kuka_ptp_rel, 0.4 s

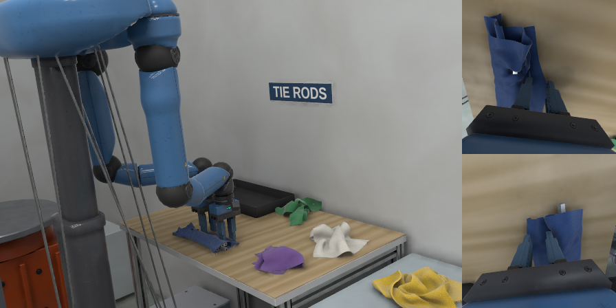R joints -30 -5 95 0 -90 -59, 357 -54 882, 0 0 -100, -100 2 0, 29. L joints -29 -5 95 0 -90 -62, 361 61 882, 0 0 -100, 100 -2 0, 29. Torso joints 845. Base. Camera -632 -1452 1544, 58 78 -22, 79 -61 -9

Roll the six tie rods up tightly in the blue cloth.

R: PTP_REL {A1 1.79, A2 -0.03, A3 -0.94, A4 0.12, A5 0.08, A6 -1.80}
L: PTP_REL {A1 -1.18, A2 2.09, A3 -3.13, A4 0.88, A5 -0.21, A6 1.17}
